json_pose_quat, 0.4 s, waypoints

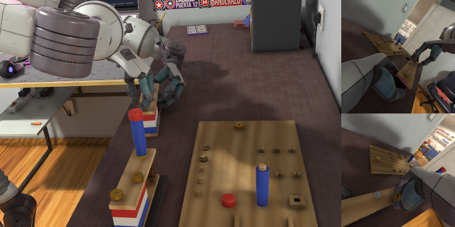R 550 37 114, -1 0 -100, 66 -75 -1, 22, tips 20 35 154, 33 76 155, 8 79 154. L 581 199 44, -69 -61 -38, -67 74 1, 39, tips 22 -27 153, 30 -85 155, 6 -89 154. Base. Camera 666 -1069 634, -2 89 -46, 100 -2 -10
{"right": {"position": [0.550, 0.037, 0.114], "rotation": [0.001, -0.935, -0.355, 0.007], "gripper": 0.022, "thumb": [0.020, 0.035, 0.154], "index": [0.033, 0.076, 0.155], "middle": [0.008, 0.079, 0.154]}, "left": {"position": [0.581, 0.199, 0.044], "rotation": [0.522, 0.300, -0.775, 0.194], "gripper": 0.039, "thumb": [0.022, -0.027, 0.153], "index": [0.030, -0.085, 0.155], "middle": [0.006, -0.089, 0.154]}, "base": [0.000, 0.000, 0.000]}

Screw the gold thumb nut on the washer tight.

{"right": {"position": [0.551, 0.037, 0.121], "rotation": [0.003, -0.796, -0.605, 0.004], "gripper": 0.035, "thumb": [0.021, 0.031, 0.154], "index": [0.033, 0.085, 0.154], "middle": [0.009, 0.085, 0.155]}, "left": {"position": [0.581, 0.199, 0.043], "gripper": 0.025, "thumb": [0.022, -0.039, 0.151], "index": [0.030, -0.079, 0.153], "middle": [0.007, -0.083, 0.152]}}
